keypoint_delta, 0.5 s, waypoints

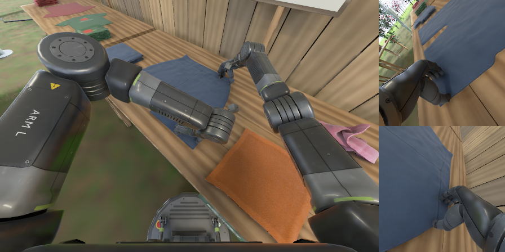R 203 446 625, 11 99 8, -53 -1 85, 57, tips 15 10 124, 21 83 126, 4 83 125, -12 83 122, -27 86 109. L 9 447 260, 0 100 1, 67 1 -74, 57, tips 15 -11 124, 21 -82 125, 4 -83 125, -12 -84 122, -28 -85 109. Base. Head 0 47. Camera 1262, 0 83 56, 100 0 0

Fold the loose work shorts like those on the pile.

R501505502492499508505500487t500507500i500495500m500493500r500493500l500492500 L498503502494500506511501491t500494500i500506500m500506500r500507500l500509500 B500499500 E501500
